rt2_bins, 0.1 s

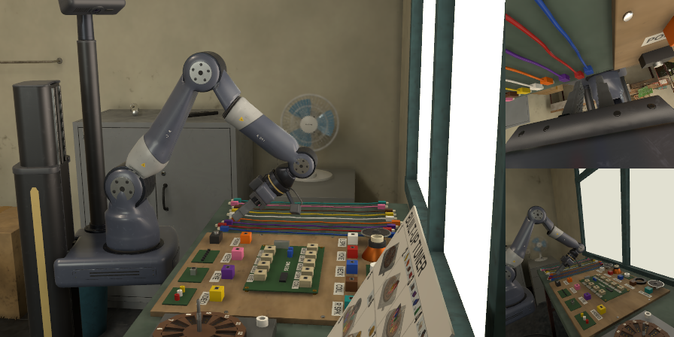R 348 -45 828, -74 19 -64, -25 -97 0, 24. Base. Camera 334 -1703 1317, 3 98 -22, 100 -4 -2

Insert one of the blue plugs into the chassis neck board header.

0 127 128 127 129 129 128 200 128 128 128
